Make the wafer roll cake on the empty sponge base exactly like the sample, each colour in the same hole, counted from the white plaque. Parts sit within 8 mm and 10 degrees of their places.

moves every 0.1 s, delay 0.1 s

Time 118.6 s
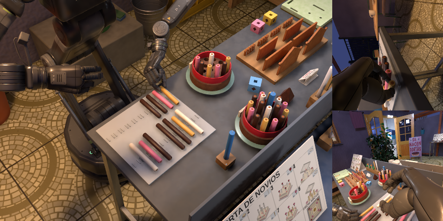C552 R446694436547561564588472462024t515527624i523566626m507566625r490540566l479539560e343706449 L495777495545563436578507562004t515468624i516441625m507456572r490460565l479461558e538712594

L501498501m500500497r500500497l500500498
L501491501m500500497l500500498
L501483501t501493498m500500497r500499498l500499498
L503474502500498503500m500500497r500499498l500499498e509481500
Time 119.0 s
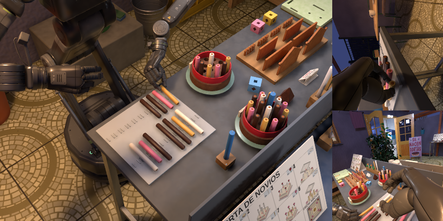C552 R447694436547561564588472462024t515527624i523566626m507566625r490540566l479539560e343706449 L495775495545563436578507562003t515467624i516442625m507456569r490460561l479461555e538711594

L507468503501495508500i501506498r500499498
L511461505502491513500i501507498m500499498r500499498l500499498
L514456507503488517500
L517450508503486521500t500493498m500499498r500499498
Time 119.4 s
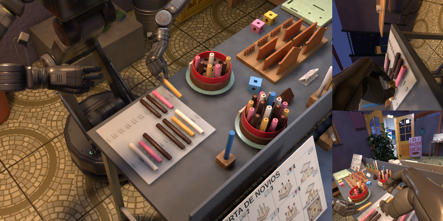C552 R447694436547561564588472462024t515527624i523566626m507566625r490540566l479539560e343706449 L498763496542569441572515568003t515467624i516442625m507456566r490459559l478459553e541703596

L519447509503484523500
L520448509503483525500i501508498r500499499l500500499
L520452509504483525500t501492498e502465523
L521455509504483525500i501508497m500500499r500499499l500499499e500465523
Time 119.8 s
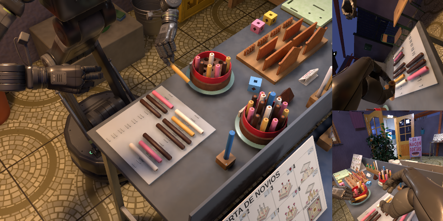C552 R447694436547561564588472462024t515527624i523566626m507566625r490540566l479539560e343706449 L504744500530583452549530582003t515467624i516442626m507455564r490458557l478459552e544691604

L520458510504483524500e498468523
L521461510503482525500
L520464510503483525500t501491497
L521467509503483525500
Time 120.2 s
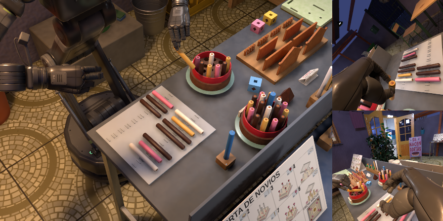C552 R447694436547561564588472462024t515527624i523566626m507566625r490540566l479539560e343706449 L511729504511592461517537591003t515467624i516442625m507455563r490457557l478458551e543679614

L521470510504483525500i501508497r499500499
L522474510504483525500i502509497
L521477510504483525500t501491498
L521481510504483525500m500500499
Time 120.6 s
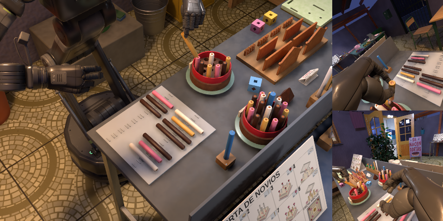C552 R447694436547561564588472462024t515527624i523566626m507566625r490540566l479539560e343706449 L519718507488593466485532593002t515466624i516442625m507455563r490457556l478458551e540673622

L521484511504483525500
L521488511504483524500t501490497i501510497
L521492511503483524500
L519495510503485522500
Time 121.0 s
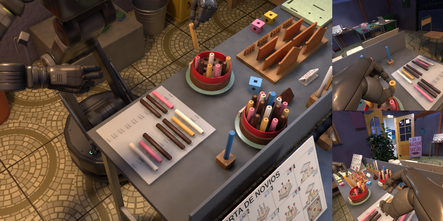C552 R447694436547561564588472462024t515527624i523566626m507566625r490540566l479539560e343706449 L526712511466587465455518588002t515466624i516442625m507455563r489457556l478458551e538672628

L516498509503487519500i501511496
L512499507503490514500
L509500505502493510500
hold
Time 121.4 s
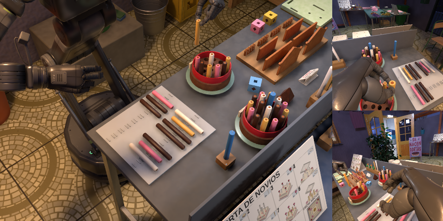C552 R447694436547561564588472462024t515527624i523566626m507566625r490540566l479539560e343706449 L531711514452579462439502579002t515466624i516442625m507455562r489457556l478458551e536673631

L502500501500499502500
hold
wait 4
L499499499
hold
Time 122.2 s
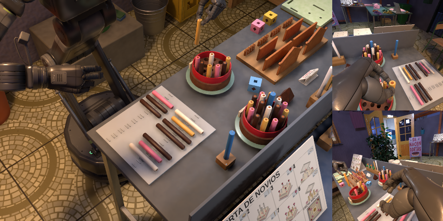C552 R447694436547561564588472462024t515527624i523566626m507566625r490540566l479539560e343706449 L532711515451578461438500578002t515466624i516443625m507455562r489457556l478458551e535673632

hold
hold
Lt502489497l501501501
hold
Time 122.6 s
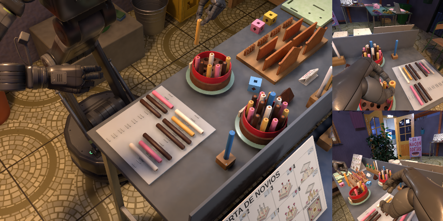C552 R447694436547561564588472462024t515527624i523566626m507566625r490540566l479539560e343706449 L532711514451578461438500578002t515466624i516443625m507455562r489457556l478458551e535673631

L500500500
Ll501501501
hold
hold
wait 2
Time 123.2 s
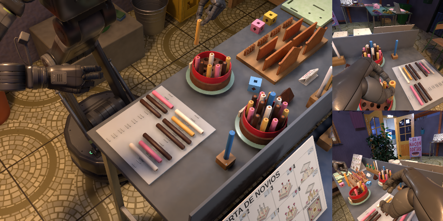C552 R447694436547561564588472462024t515527624i523566626m507566625r490540566l479539560e343706449 L532711514451578461438500578002t516466624i516442625m507455562r489457556l478460552e535673631

hold
L501506501500500499500
L502514501501500498500
L504526502501500497500
L504533501501500497500
L503540501e503504496
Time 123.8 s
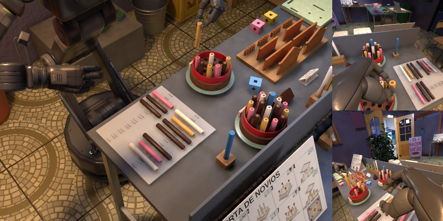C552 R447694436547561564588472462024t515527624i523566626m507566625r490540566l479539560e343706449 L532715515452579461438501578002t516466624i516442625m507455562r489457556l478460552e536674631

L501543501e504503493
L500539501500499499500
L499532501
L498523500
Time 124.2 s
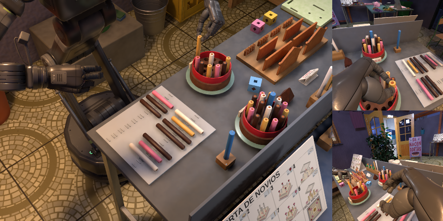C552 R447694436547561564588472462024t515527624i523566626m507566625r490540566l479539560e342705449 L533732515454580462438501578002t516466624i516442625m507455562r489457556l478460552e537675629

L498519500
L499514500
L500512501
L500510501
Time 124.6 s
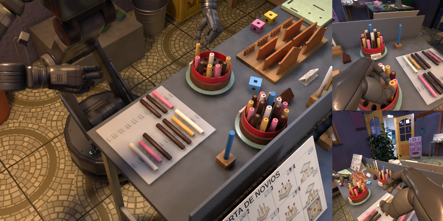C552 R447694436547561564588472462024t515527624i523566626m507566625r490540566l479539560e342705449 L532740515454580462438502578002t516466624i516443625m507455562r489457556l478460552e538677627

L500509500
L500511500
L501513500
L501514501
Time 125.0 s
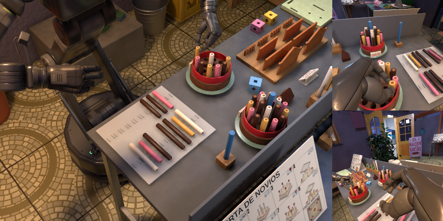C552 R447694436547561564588472462024t515527624i523566626m507566625r490540566l479539560e342705449 L532744515454580462437502578002t516466624i516443625m507455562r489457556l478460552e538678626

L500513500
L499508500
hold
hold
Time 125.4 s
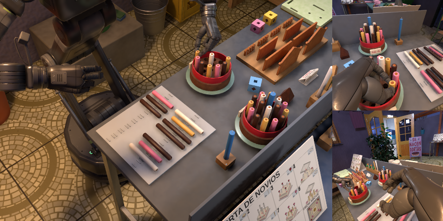C552 R447694436547561564588472462024t515527624i523566626m507566625r490540566l479539560e342705449 L532749515454580462438502578002t516466624i516443625m507455562r489457556l478460552e539680624

Lt501492498i501508498l500501501
Lt500497499i500503499l500500501
Lt500501500i500499500l500499500
L501499500l500499500
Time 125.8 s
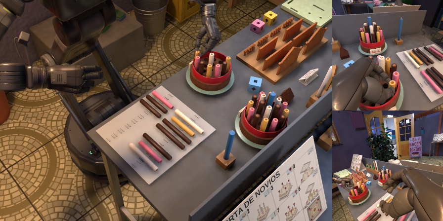C552 R447694436547561564588472462024t515527624i523566626m507566625r490540566l479539560e342705449 L532749515455580462437502578003t516466624i516442626m507455562r489457556l478460553e539680624

Lt500502500i500498500
L500497500t501502500i500498500
L499490500t500505500i499495500m500500502r500501501
L499483500500501500500t500504500r500501502l500500502
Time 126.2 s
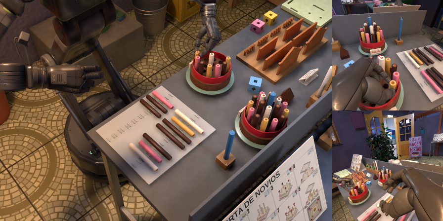C552 R447694436547561564588472462024t515527624i523566626m507566625r490540566l479539560e342705449 L533749515455580462438502578006t515468624i516440626m507455562r489457556l478459552e539680624

L496481498500502497500t499502500m499501507r500502506l501502505
L492484495500505494500i500498500m499503506r500501504
L485490490500508488500m499501507r501502504l501500503
L479495486500512484500m500500505r501502503l501500502
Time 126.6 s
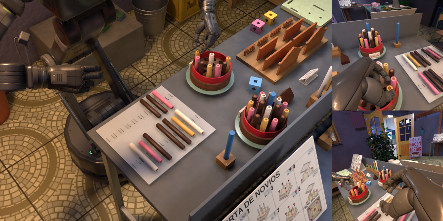C552 R447694436547561564588472462024t515527624i523566626m507566625r490540566l479539560e342705449 L531743514457583464441505581011t515472624i515434626m506457569r490459561l478461557e539678625

L472500482500515479500r500501503
L470503480500516477500m500500502r500500502e511506473
L467505479500517475500m500500502l500500501e511509467
L468506479500517475500r500499502l500500501
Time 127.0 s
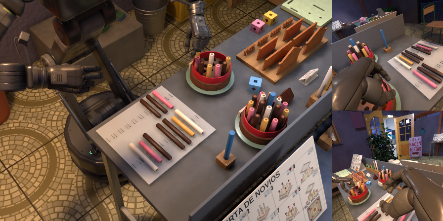C552 R447694436547561564588472462024t515527624i523566626m507566625r490540566l479539560e342705449 L521744507475592470461519590011t515472624i515434626m506457573r490461564l479461559e541681619

L467508479500518475500
L468511480499518475500
L467512480499518475500
L467514480499518475500
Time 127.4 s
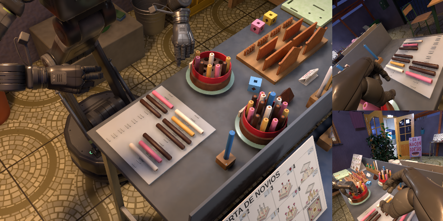C552 R447694436547561564588472462024t515527624i523566626m507566625r490540566l479539560e342705449 L510747499500596473491527596011t515472624i515434626m506457574r490460566l478461559e545685605

L467515481500517475500
L468517481500517475500e498515450
L467519481500518475500e495514448
L468521481500518475500e492514449
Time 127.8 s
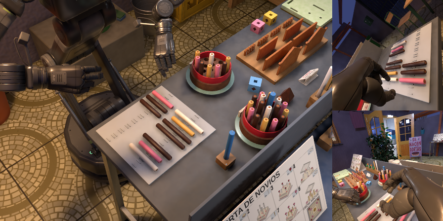C552 R447694436547561564588472462024t515527624i523566626m507566625r490540566l479539560e342705449 L498753492525592469523525594011t515472624i515434626m506457574r490460566l478461559e545692587

L468523482500518475500e487516449
L469523483499517475500e484515451
L470524483499517475500
L471523484500517477500
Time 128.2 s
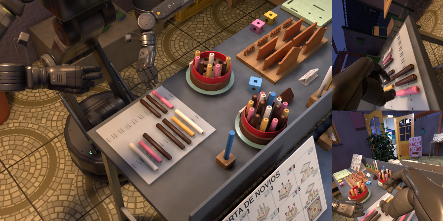C552 R447694436547561564588472462024t515527624i523566626m507566625r490540566l479539560e343705449 L486762484546579460551513585011t515472624i515434626m506457574r490460566l478461559e540698567

L474522486500515479500
L479519488500512483500
L485516492500509488500
L490513495500506493500
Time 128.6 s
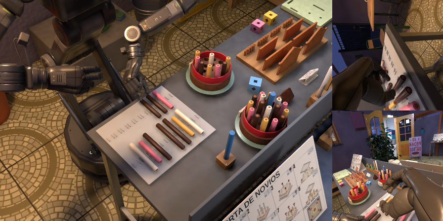C552 R446694436547561564588472462024t515527624i523566626m507566625r490540566l479539560e343705449 L478769478556567451566499575011t515472624i515434626m506457574r490460566l478461559e532703552

L496508499e494503492
L499503501500501499500
hold
hold
